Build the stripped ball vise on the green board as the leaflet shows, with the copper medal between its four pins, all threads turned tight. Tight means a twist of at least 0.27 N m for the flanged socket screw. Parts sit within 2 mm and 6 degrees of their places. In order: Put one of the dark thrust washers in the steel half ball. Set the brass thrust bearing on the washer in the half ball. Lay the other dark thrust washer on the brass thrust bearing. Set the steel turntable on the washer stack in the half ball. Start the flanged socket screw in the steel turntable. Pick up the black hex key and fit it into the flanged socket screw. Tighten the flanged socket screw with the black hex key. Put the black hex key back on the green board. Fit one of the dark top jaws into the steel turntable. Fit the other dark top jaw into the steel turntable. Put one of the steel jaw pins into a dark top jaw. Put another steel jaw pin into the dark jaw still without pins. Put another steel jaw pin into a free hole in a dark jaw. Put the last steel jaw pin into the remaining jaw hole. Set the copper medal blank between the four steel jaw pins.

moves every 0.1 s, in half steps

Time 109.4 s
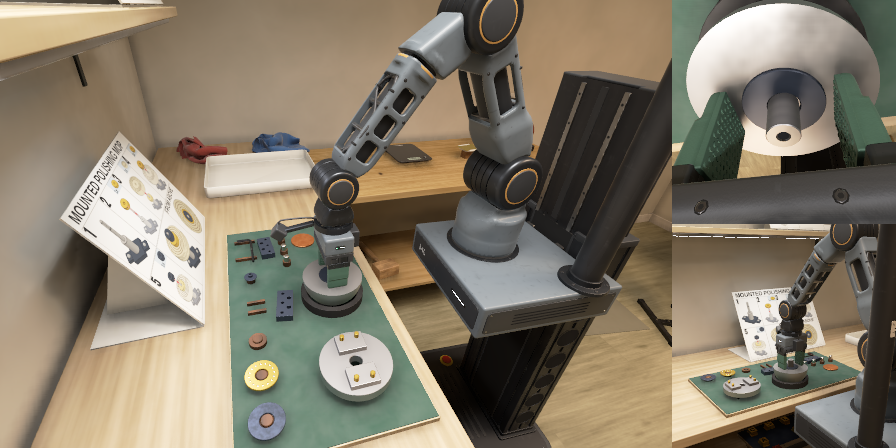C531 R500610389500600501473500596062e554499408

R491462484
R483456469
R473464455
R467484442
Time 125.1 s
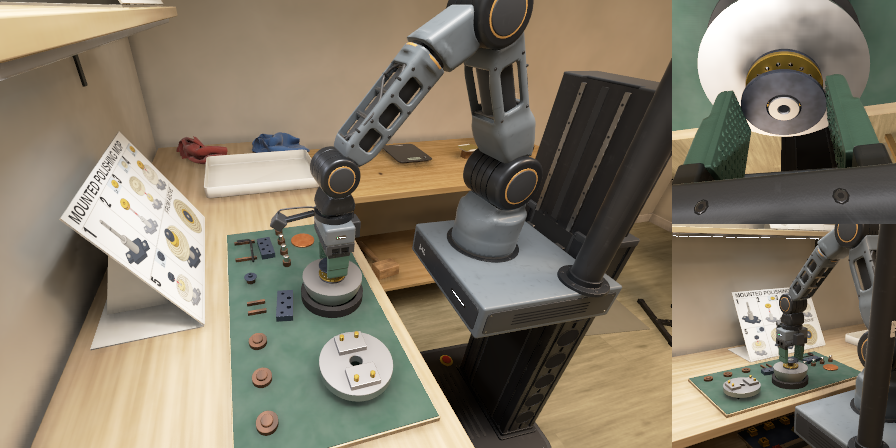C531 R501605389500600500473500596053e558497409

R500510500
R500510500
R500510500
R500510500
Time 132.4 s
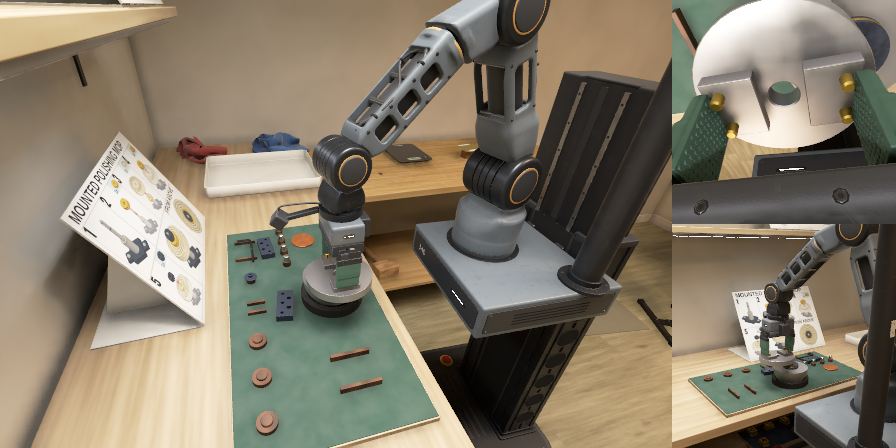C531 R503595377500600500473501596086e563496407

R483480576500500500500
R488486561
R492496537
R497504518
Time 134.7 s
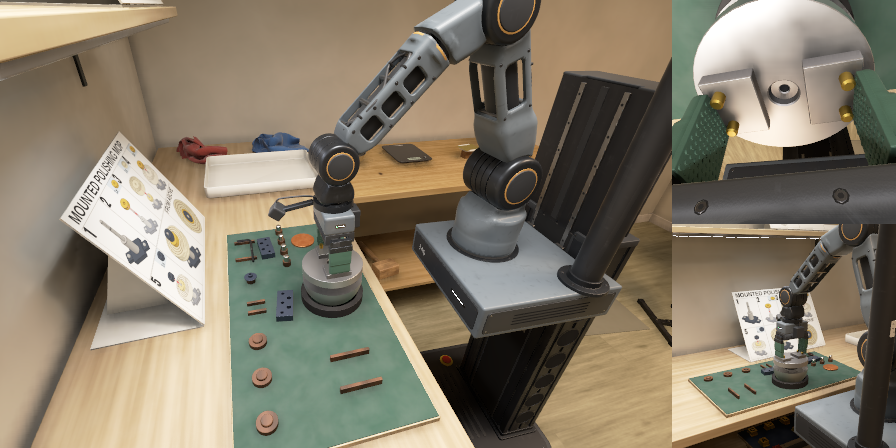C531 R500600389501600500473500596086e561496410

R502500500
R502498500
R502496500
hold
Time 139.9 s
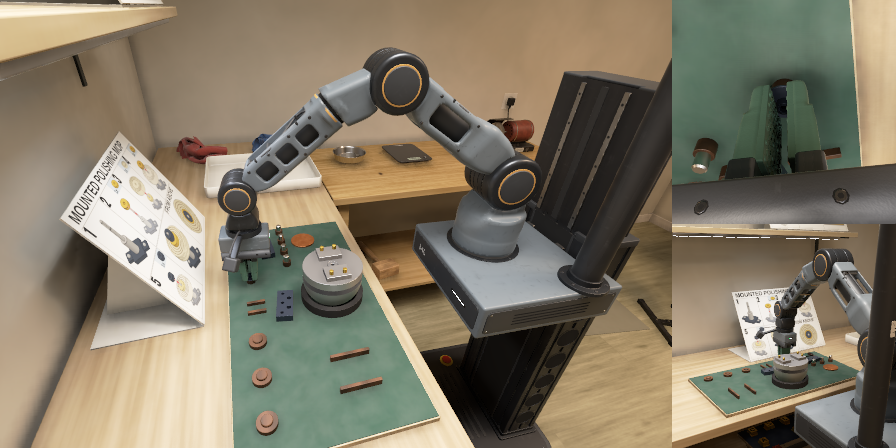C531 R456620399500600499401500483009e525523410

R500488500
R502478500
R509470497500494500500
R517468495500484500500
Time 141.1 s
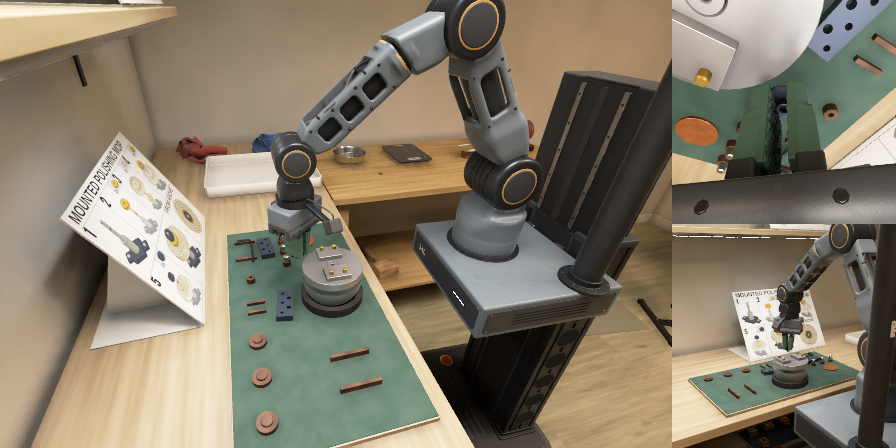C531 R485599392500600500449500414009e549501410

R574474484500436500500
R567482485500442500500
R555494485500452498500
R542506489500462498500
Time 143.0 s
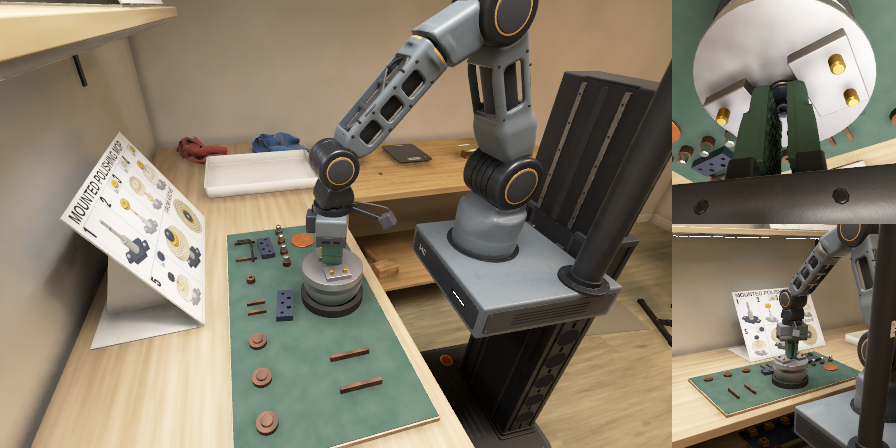C531 R500601389500600500494500400009e560496410

R500506500
hold
hold
R500502502500524500500
R500502502500552500500
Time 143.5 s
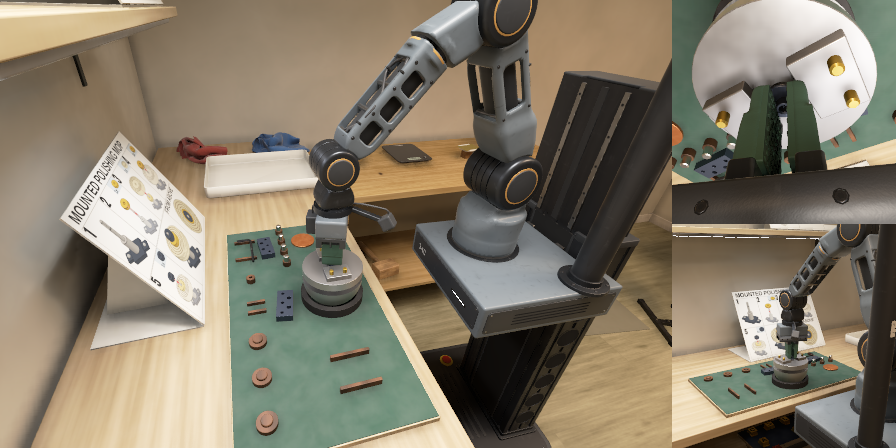C531 R500602389500600500487500401009e560496410

R500502502500578500500
R498502502500598500500
R498502502500608500500
R498502502502610500500
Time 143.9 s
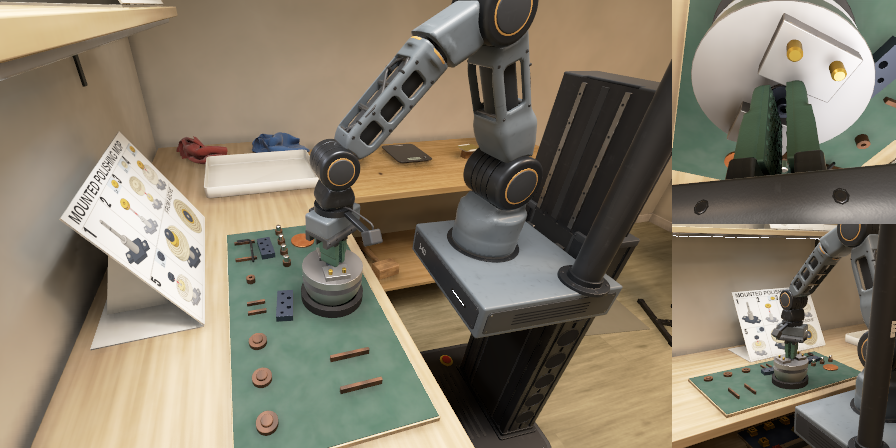C531 R500602389500600499428499430008e560496410

R500502502502608498500
R500502502500608500500
R500502502500610500500
R500502502500608500500
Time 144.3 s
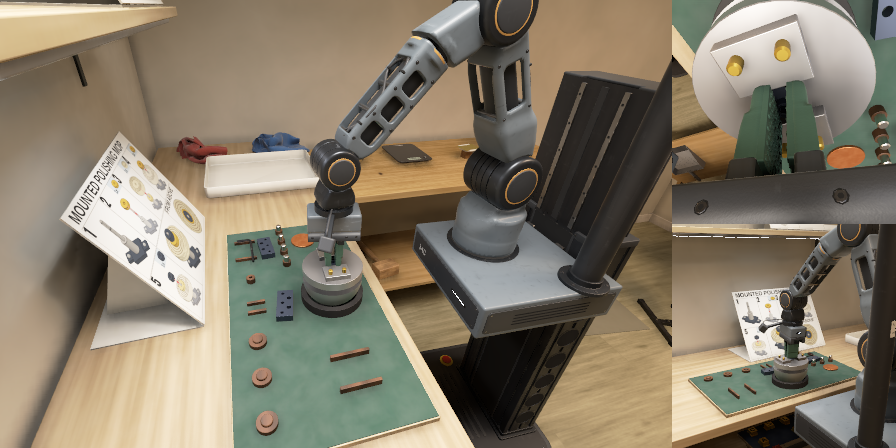C531 R500602389500600500400500502008e560496410

R500502502500610498500
R500502502500608498500
R500504502500608500500
R500504502500610500500
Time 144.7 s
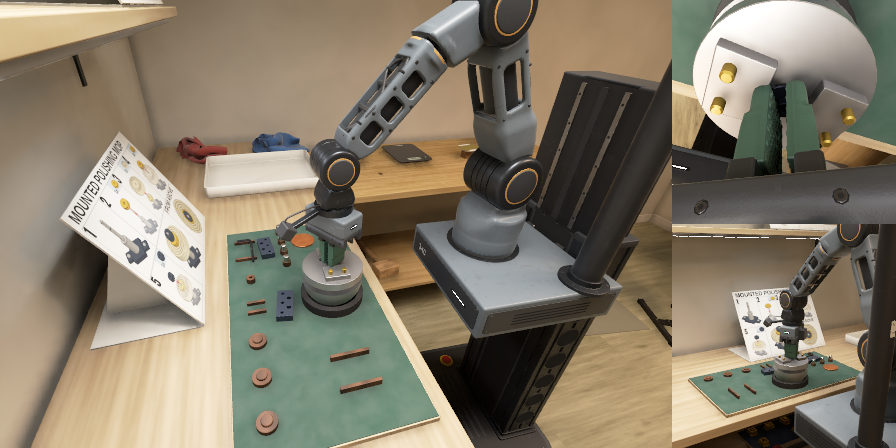C531 R500602389500600500432500574008e560496410

R500504502500608498500
R500504502500608498500
R500504502500608500500
R500504502500608500500
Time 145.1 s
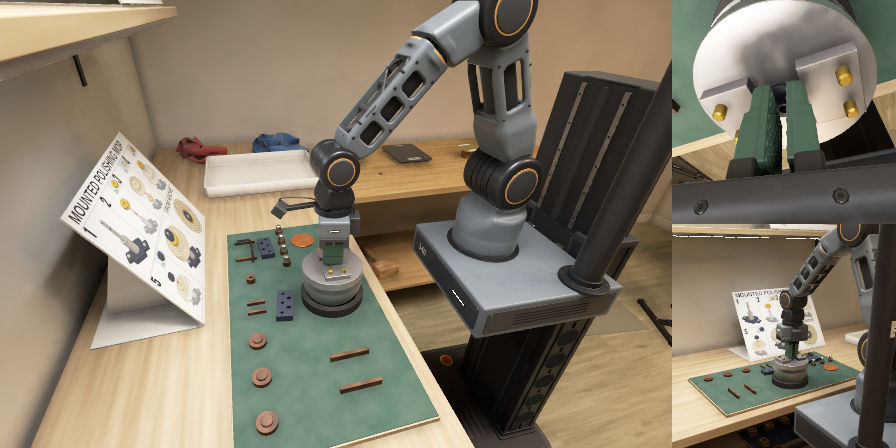C531 R500602389500600500505500600008e560496410

R500504500500610498500
R500504500500608498500
R500504500500610498500
R500504500500606500500
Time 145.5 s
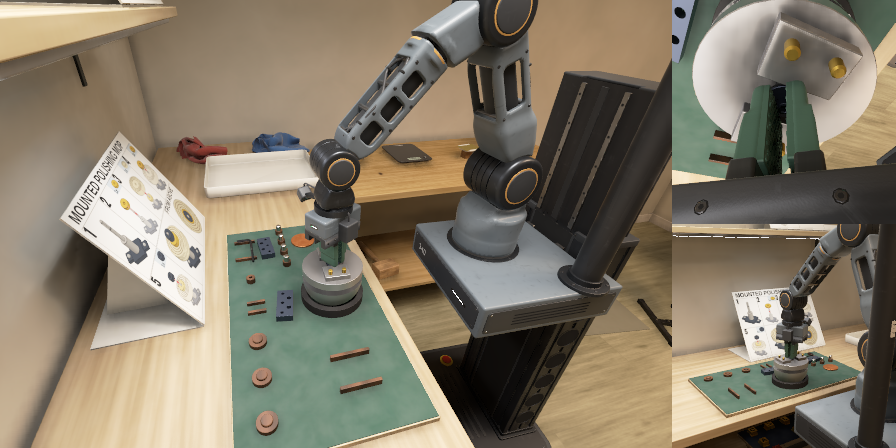C531 R500602389500600500576500565008e560496410

R500504500500590500500
R500504500500564500500
R500504500500536498500
R500504500500514500500
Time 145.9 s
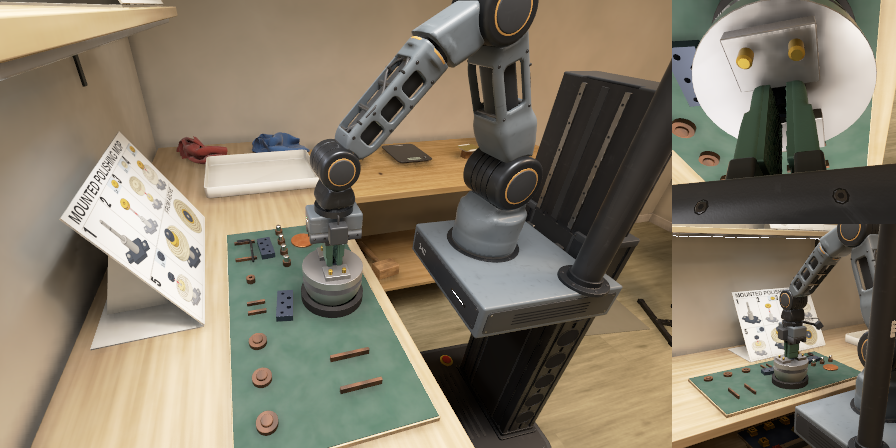C531 R500602389500600500597500523008e560496410

hold
hold
R500502500500498498512
hold
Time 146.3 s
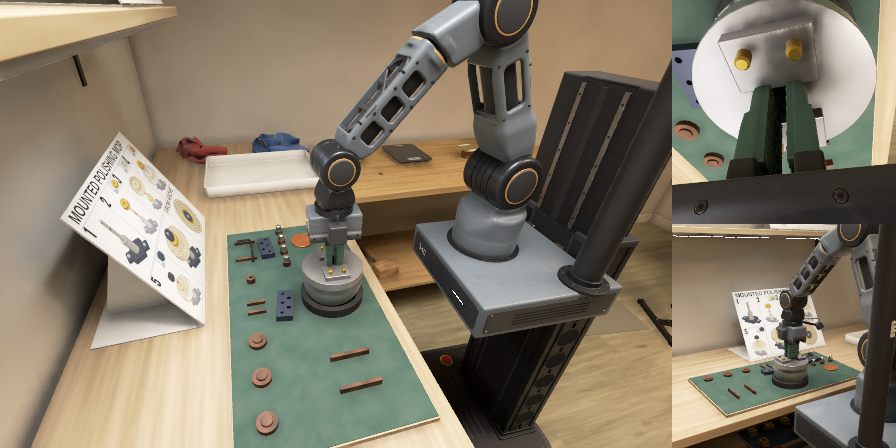C531 R500602389500600500598500520008e560496410

hold
hold
hold
hold
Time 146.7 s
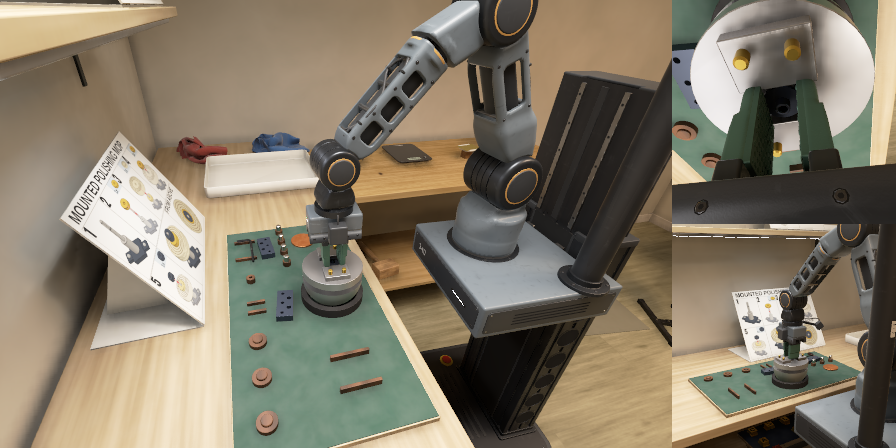C531 R501602389500600500598500520019e560496410

R498502500
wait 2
R498498500
R496494501498500500509
R491480505496500499500
R484470511490498498500
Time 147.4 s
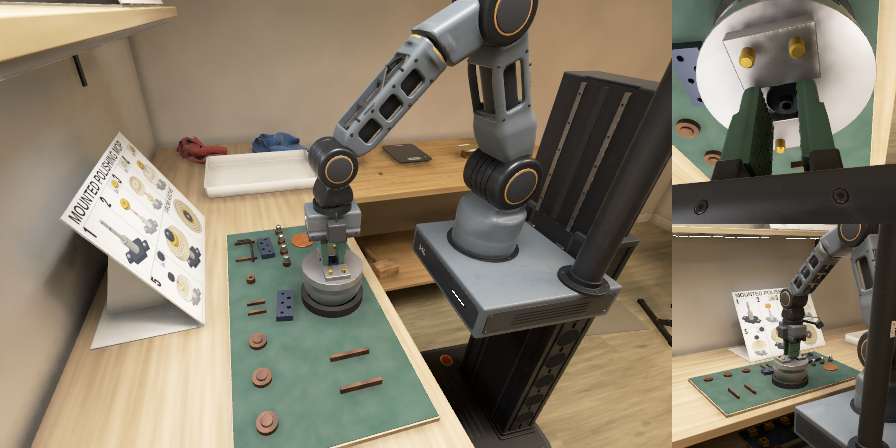C531 R500600389501600499598500520022e560496410

R463474524478498496500
R443486539466498494500
R424494552455498490500
R413494560447496489500
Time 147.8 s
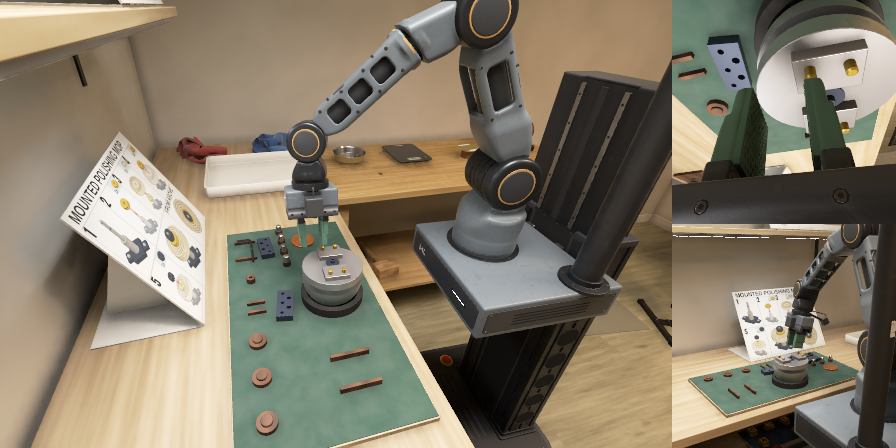C531 R488596397506597475598500522028e553499416

R406494565445496489500
R405494567445496489500
R405498567444496486500
R406504565444496486500
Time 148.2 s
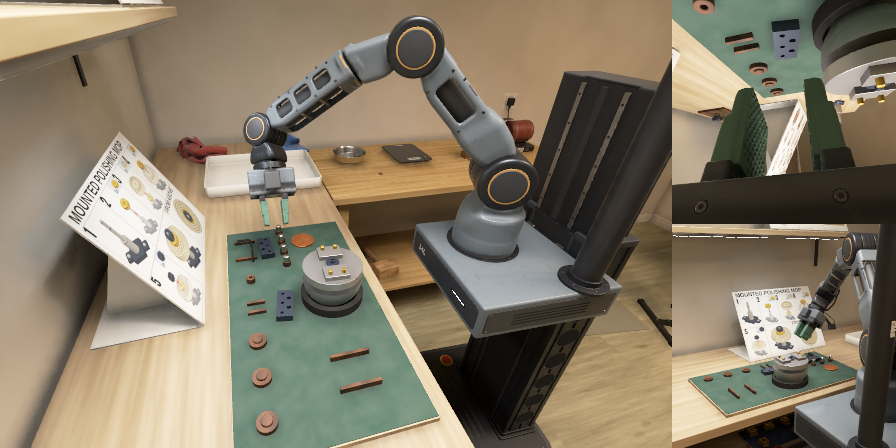C531 R468594411516578439597500525028e532514429

R415528558451498488500
R433552547461498489500
R456574531473498493500
R475582516485500495500
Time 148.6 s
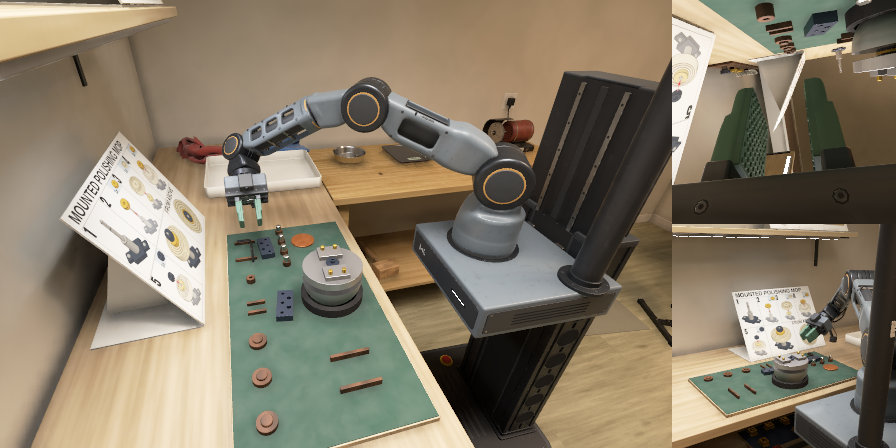C531 R453603422522555420596500527028e516543440

R491566503
R498542498498500500500
R500520498
hold
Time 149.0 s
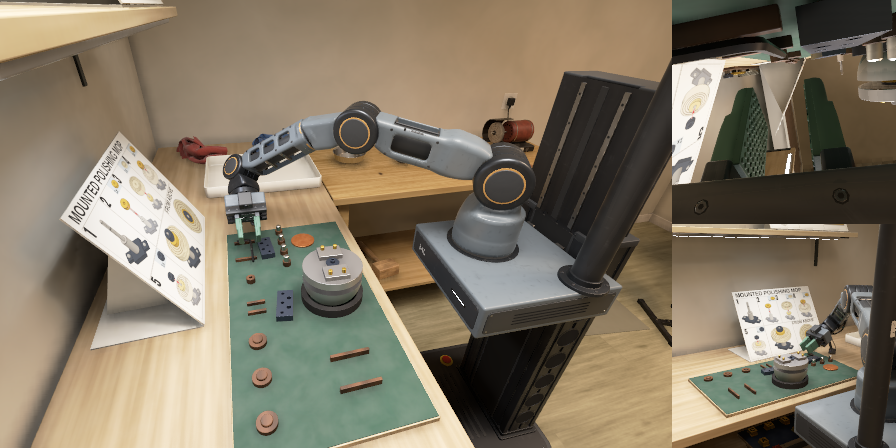C531 R452613423523552418596501527028e514552442

hold
R500500498
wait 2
R500502500502500500482
R500506498502500498500
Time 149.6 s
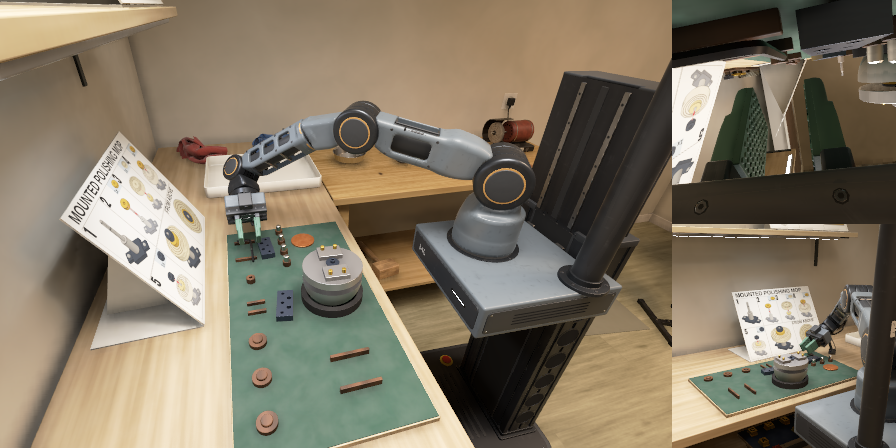C531 R452614422523553418596500527028e514552442

R500510498
R500514500
R500516500
R502516500
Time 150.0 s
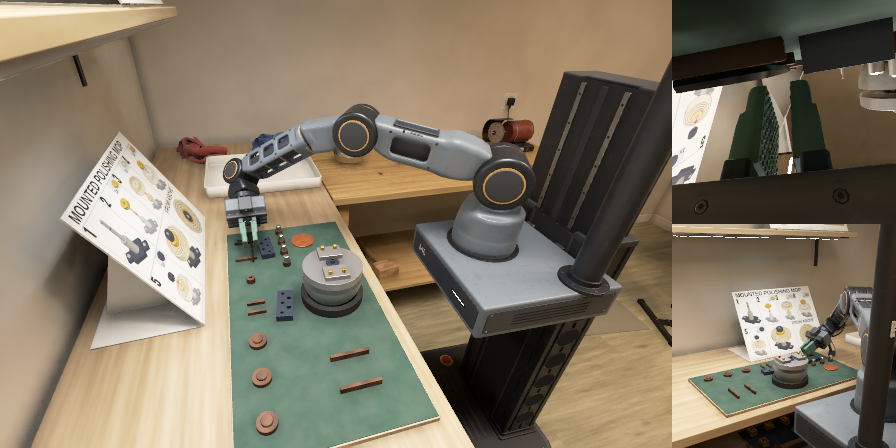C531 R452616422523553418596499527010e513554441

R500514500
R500512500
R500508500
hold
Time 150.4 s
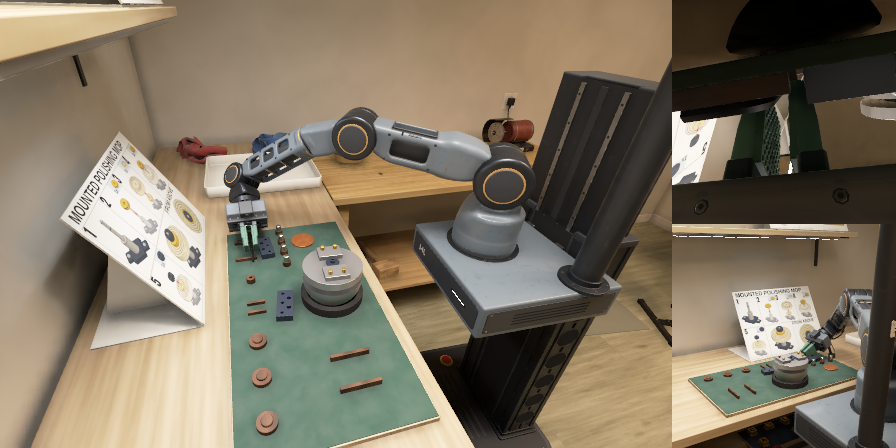C531 R452619422523553418596499527010e513556442

hold
R500500500500500500490
hold
hold
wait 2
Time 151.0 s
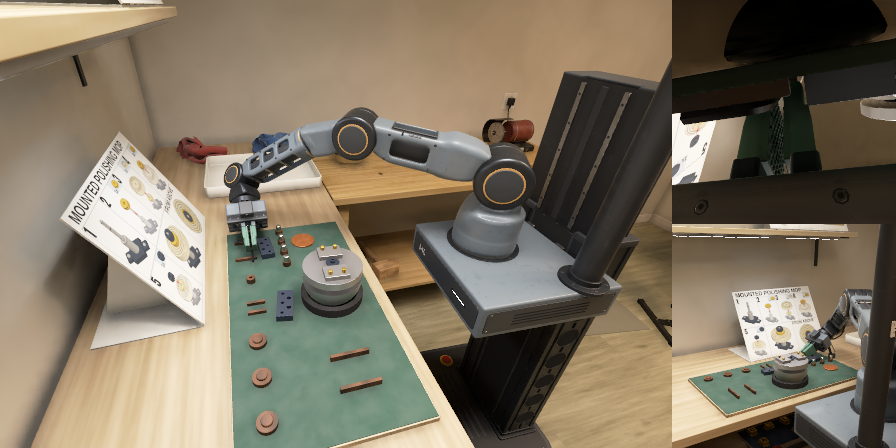C531 R452619422523553418596499527005e513556442

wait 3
R500492500
R502482500
R507472495508498503500
R516466489515494505500
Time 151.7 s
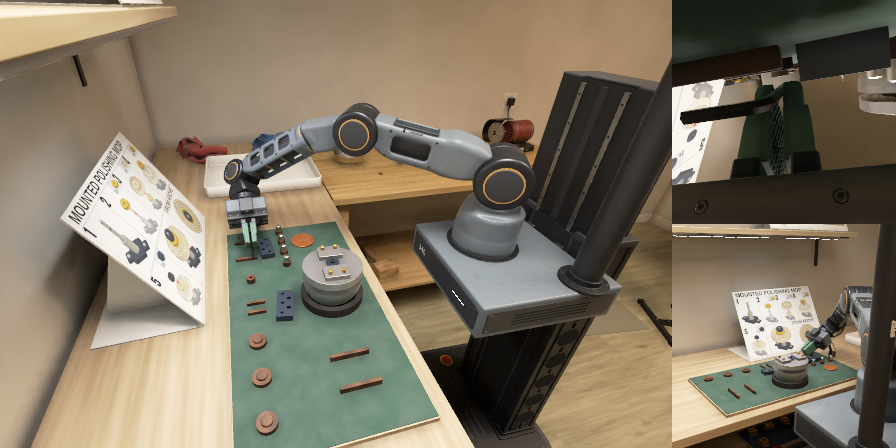C531 R453616422523555419596500527005e514551441

R528462476529490509500
R542460469540486513500
R556454459552482517500
R565448450559480522500
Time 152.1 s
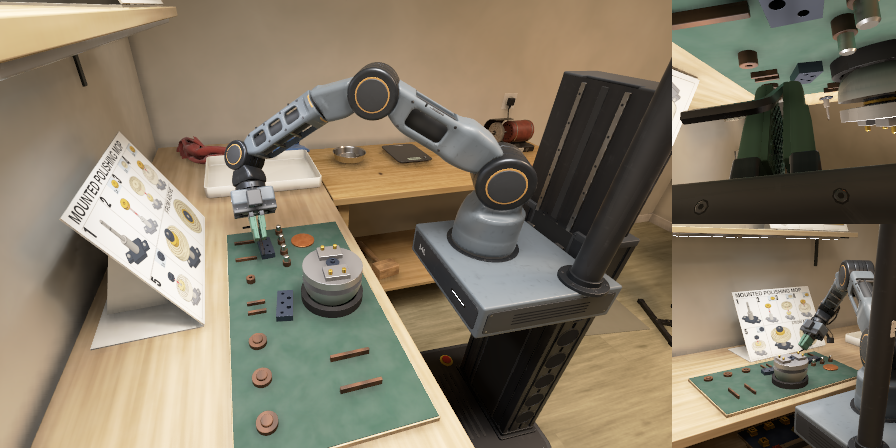C531 R461607415523577440593500536005e522528432

R572448445560478527500
R575448444560478529500
R575452444558478530500
R577456444557480532500
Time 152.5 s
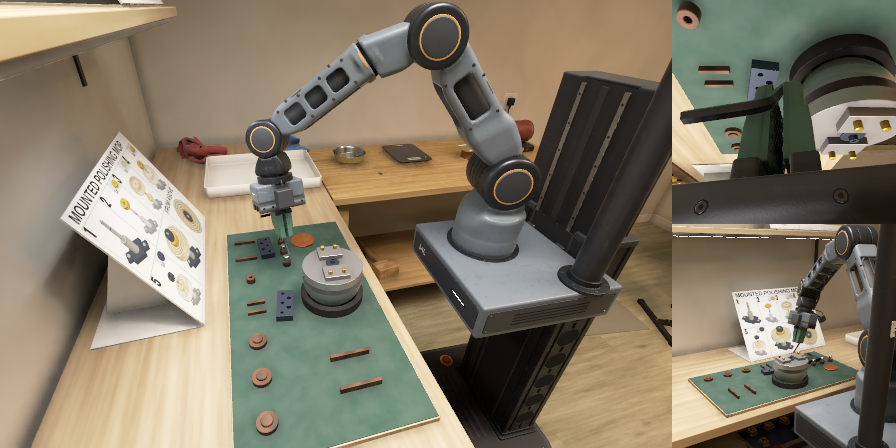C531 R475598405512597477588500548005e544504417

R579460443555480534500
R581462441553478535500
R578470447549480535500
R573476452545482534500
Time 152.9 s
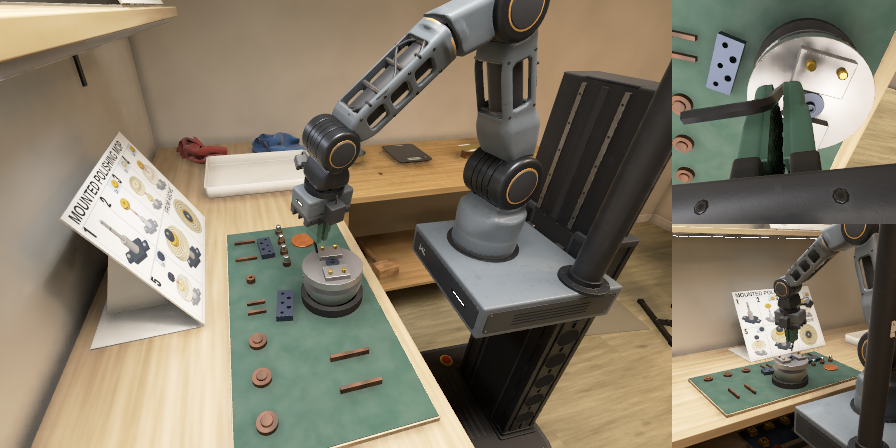C531 R494589391483596521578500563005e566494410

R559482462535486530500
R544490471527490523500
R525502484516494515500
R512512492507496507500
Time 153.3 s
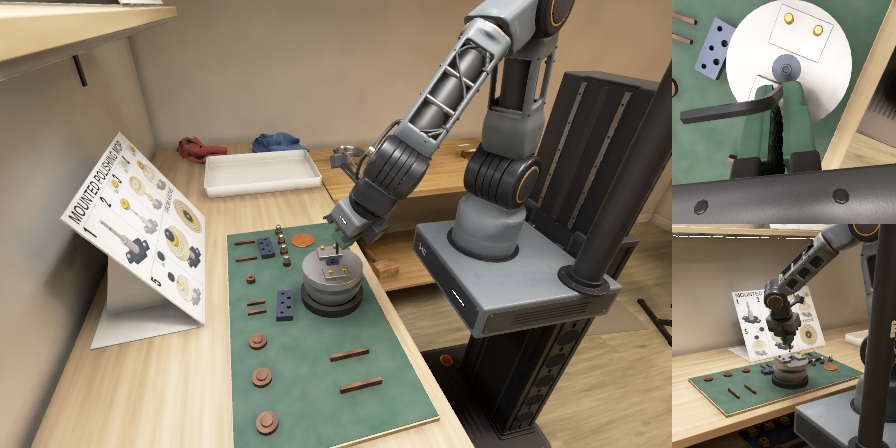C531 R504587385464585537572500569005e574493408

R504512499
hold
hold
hold
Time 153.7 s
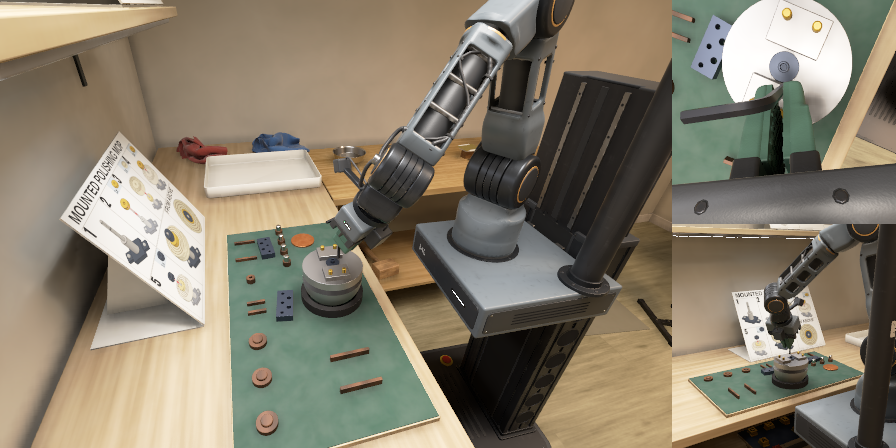C531 R505589385463585538572501570005e573493408

R498502500
R495504503
R493506505
R493508505502500500500
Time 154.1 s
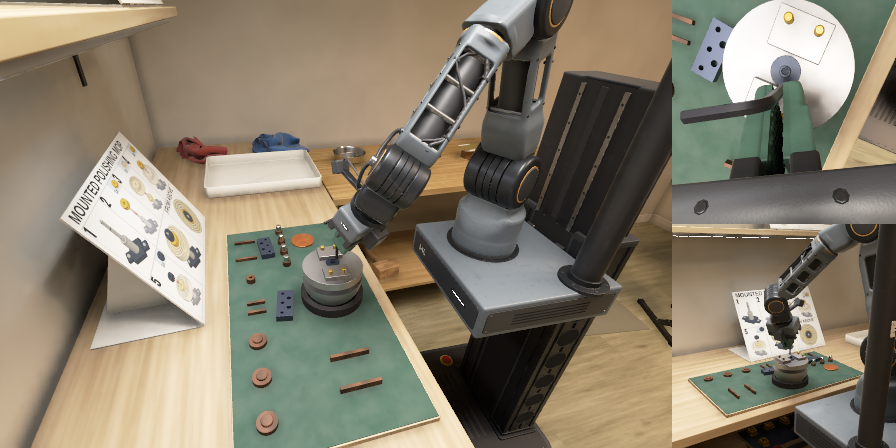C531 R504590385463585538572500570005e572493407

R493508505
R495508505
R495508505500500498500
R495506505
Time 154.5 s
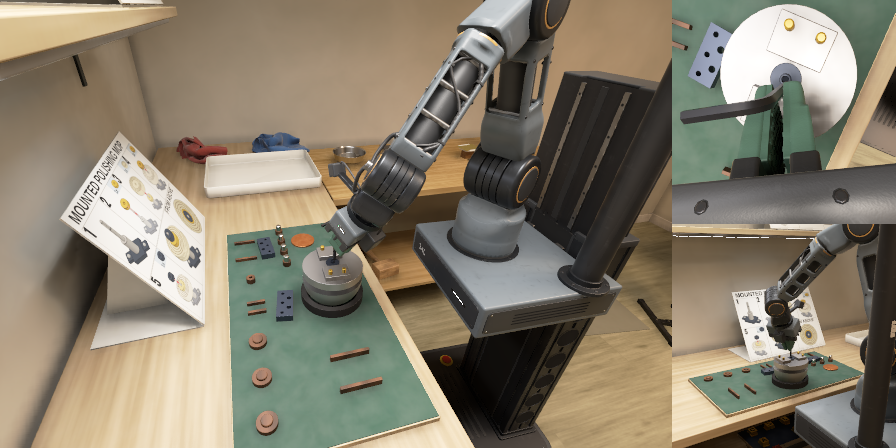C531 R503591386463585539572499570005e571494406

R495504503
R497504504
R497502504
R497504504
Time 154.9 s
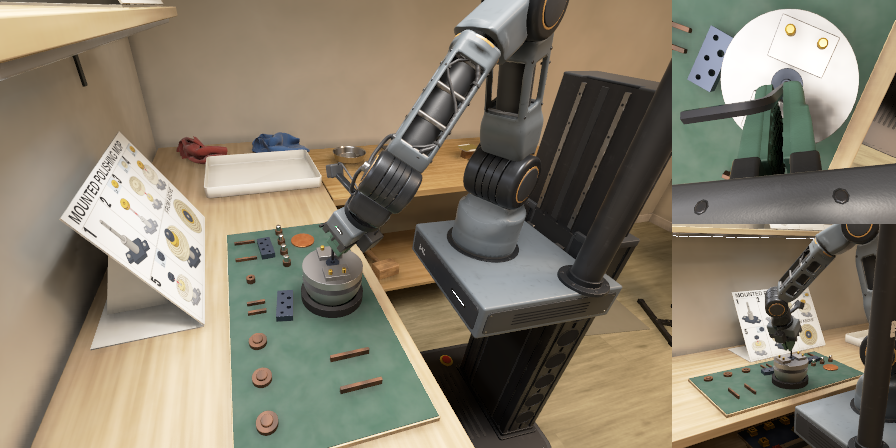C531 R502592387463585538572499570005e570494406

hold
R500504502
R500506500
hold
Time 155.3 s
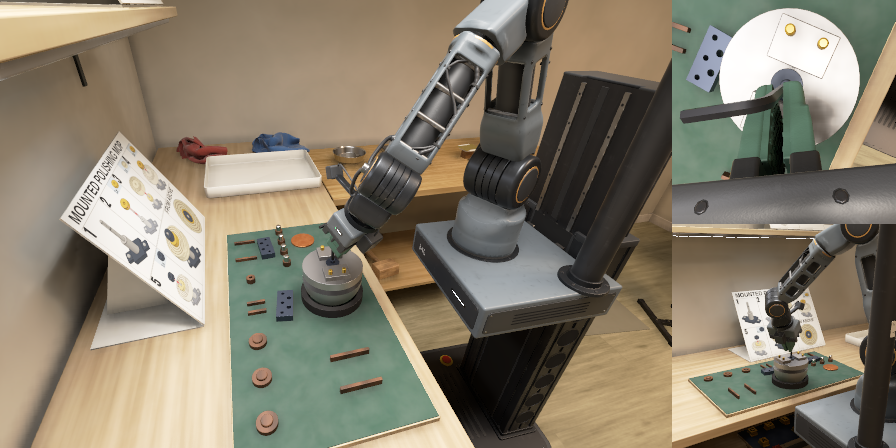C531 R502593387463585539572499570005e570494406

R500502500
hold
hold
R500502500500500500539
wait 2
R500500500
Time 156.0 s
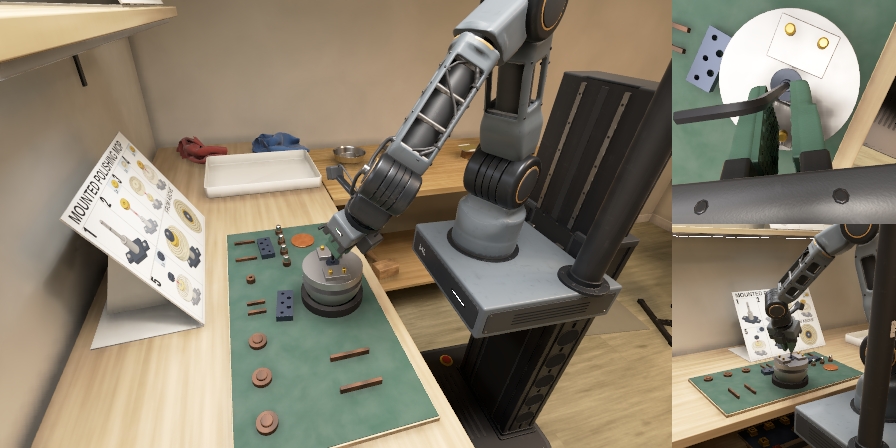C531 R502593387463585539572499570017e569494406

hold
hold
hold
hold
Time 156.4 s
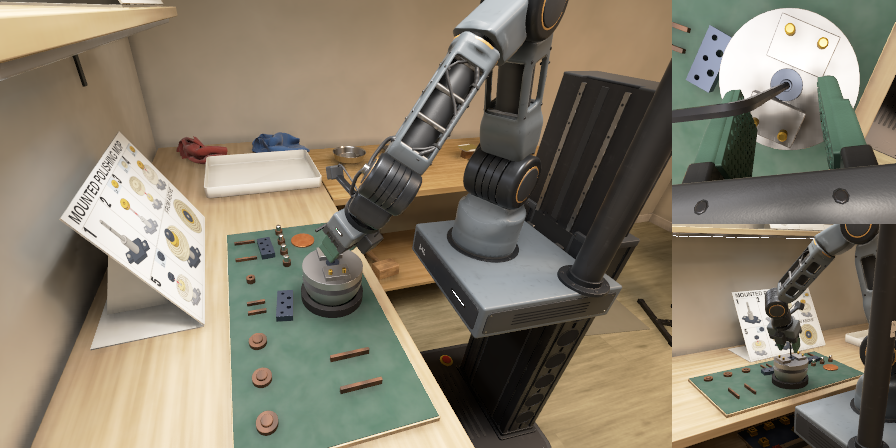C531 R502593387463585539572499570044e569494406

hold
hold
R498500500498492500500
R498498500494480497500
R496496499493464493500
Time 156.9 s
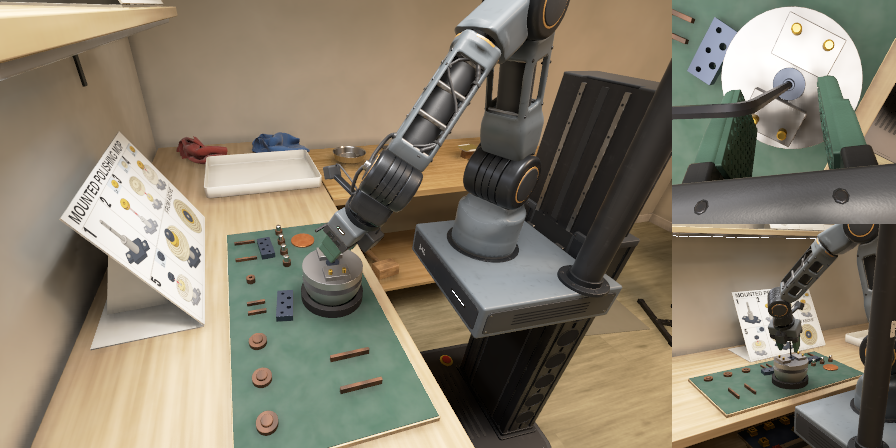C531 R502592387461586533564500577044e571494407

R496494497492448488500
R496494497491438484500
R496494497491434480492
R494494497494434479500
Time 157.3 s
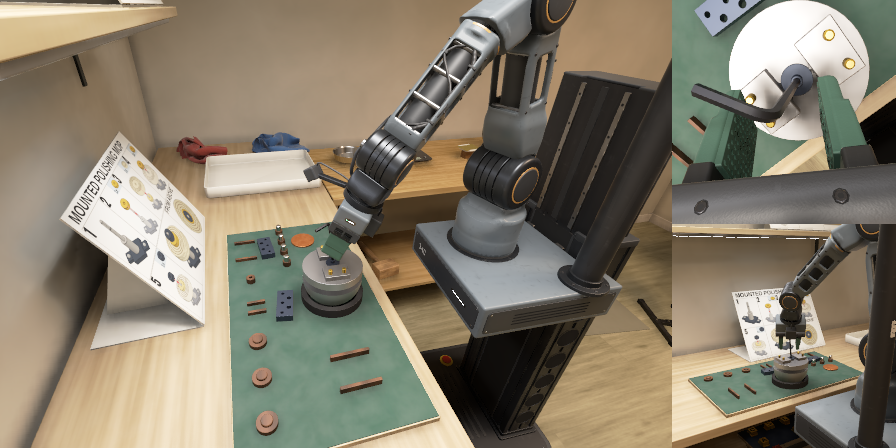C531 R501591386463592509523500597043e576492413

R494494499494434477500
R496494499499436473500
R496494501503434470500
R496494501508434467500
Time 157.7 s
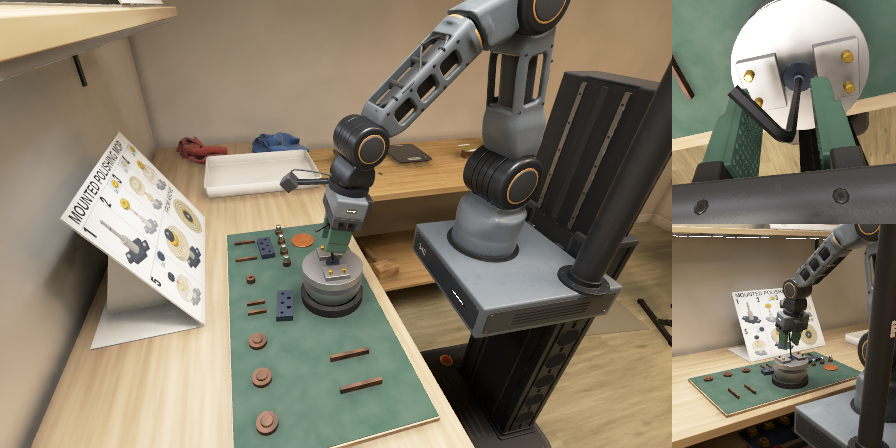C531 R500590386482598496475500597036e574492414

R495494503510434465500
R497494504514440468500
R497494506515444472500
R497496506514458480500
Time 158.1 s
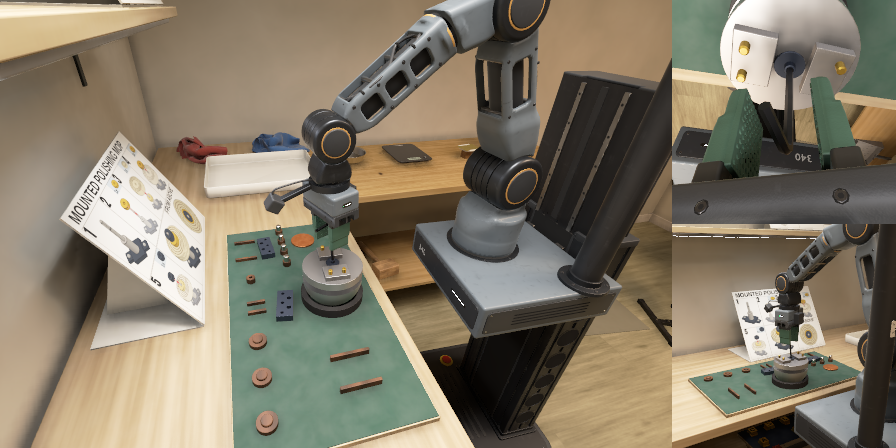C531 R499589387505600503437501578036e565495411

R497498506510474488500
R497500504507488493500
hold
hold
